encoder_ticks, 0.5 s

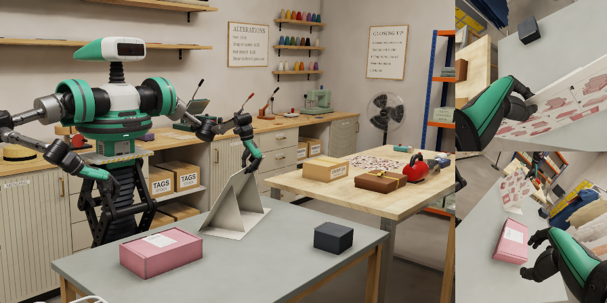R joints 16 80 -25 100 123 -62 -72, 403 -318 266, 5 16 -99, 30 94 17, 52, tips 15 13 125, 24 80 125, 6 80 125, -10 40 66, -22 39 59. L joints 12 53 -4 109 47 -98 40, 409 375 243, -35 -15 -93, -84 -39 38, 0, tips 15 -39 124, 25 -51 126, 9 -52 125, -10 -43 56, -22 -42 51. Torso joints 413. Base. Camera 1655 -1031 726, -68 70 -21, 72 70 1
2235,2958,1764,3191,3447,1339,1232,52,15,13,125,24,80,125,6,80,125,-10,40,66,-22,39,59,2180,2652,2006,3291,2579,928,2508,0,15,-39,124,25,-51,126,9,-52,125,-10,-43,56,-22,-42,51,413,0,0,2048

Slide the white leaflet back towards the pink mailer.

2234,2959,1764,3191,3449,1339,1231,52,15,13,125,24,81,126,6,81,126,-10,40,66,-21,39,59,2314,2573,1852,3287,2557,915,2428,0,20,-66,111,20,-37,121,5,-38,117,-10,-43,56,-22,-42,50,413,0,0,2048
